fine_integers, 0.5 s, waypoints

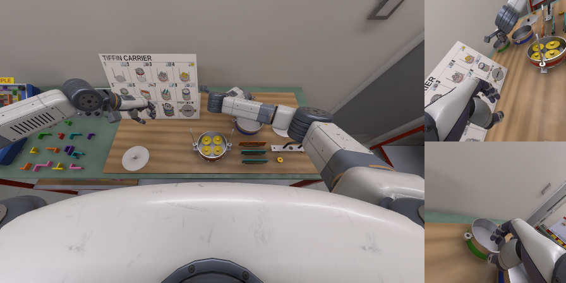R 636 -115 80, 29 -21 -93, 66 -67 35, 28, tips 15 26 124, 24 68 126, 6 68 126, -10 40 66, -22 39 60. L 467 272 163, 0 -1 -100, -71 70 0, 26, tips 15 -27 124, 24 -67 125, 6 -67 125, -10 -40 66, -21 -39 59. Base. Head 0 63. Camera 113 0 649, 45 0 -89, 0 -100 0
63640,-11463,7990,26012,10861,2747,2752,1514,2579,12441,2379,6830,12585,607,6831,12558,-1007,4020,6632,-2157,3915,5997,46715,27165,16308,12144,-28919,60,2578,1451,-2653,12447,2358,-6725,12492,578,-6736,12525,-956,-3984,6606,-2105,-3893,5928,0,0,0,8,11007

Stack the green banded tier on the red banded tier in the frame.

63491,-11520,3781,25973,10972,2761,572,1530,3494,12444,2389,5376,12553,606,5576,12519,-1012,4021,6641,-2131,3917,6005,46713,27171,16307,12146,-28918,59,2598,1449,-2662,12447,2360,-6719,12493,579,-6730,12528,-960,-3977,6609,-2079,-3897,5932,0,-9,1,17,11004
